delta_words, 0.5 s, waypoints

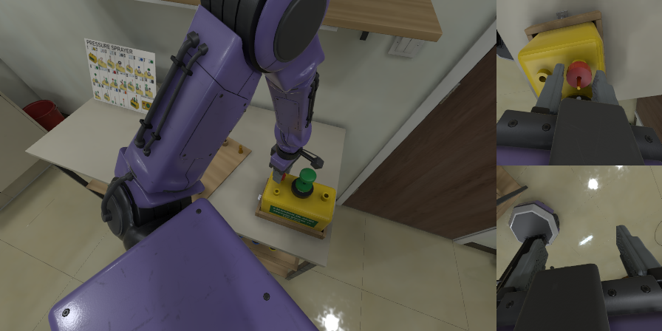R 652 282 -250, 0 100 0, 67 0 -74, 94. L 110 572 352, 0 100 0, 68 0 74, 40. Base. Head 48 56. Camera 747, 0 83 56, 100 0 0

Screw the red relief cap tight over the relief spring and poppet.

R right 0 L right 0 cw 16 close 13 B500500500 E498500
